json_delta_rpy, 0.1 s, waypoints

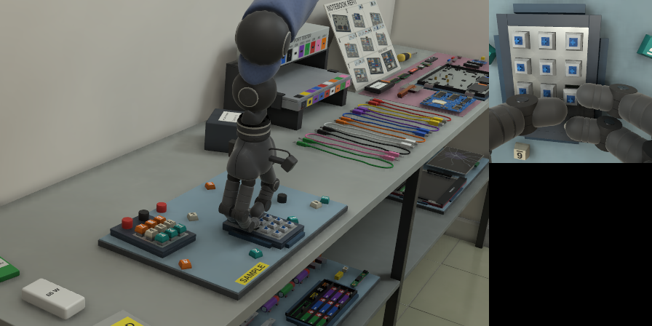R 618 125 44, 1 -12 -99, 6 99 -12, 3, tips 0 -15 159, 15 14 161, -15 7 158. Base. Camera 38 1236 654, 44 -82 -37, -86 -50 7

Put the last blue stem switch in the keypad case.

{"arm": {"position": {"x": 0.0, "y": 0.0, "z": -6.0}, "rotation": {"roll": 0.5, "pitch": 0.0, "yaw": -0.2}, "grip": 0.00, "thumb": {"thumb_x": 0.0, "thumb_y": 4.9, "thumb_z": -2.8}, "index": {"index_x": 0.0, "index_y": -5.8, "index_z": -2.7}, "middle": {"middle_x": 0.0, "middle_y": -0.3, "middle_z": -0.2}}}
